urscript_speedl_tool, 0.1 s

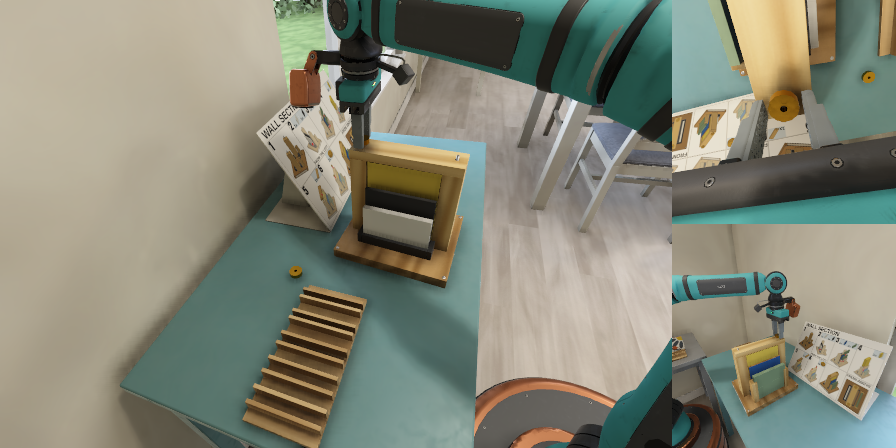R 30 319 612, 0 100 0, -36 0 -93, 35. Camera 581, -5 67 74, 100 7 0

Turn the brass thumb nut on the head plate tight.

speedl(in_tool([0.000, 0.000, 0.000, 0.00, 0.00, -0.81]), a=5)
rq_move(173)
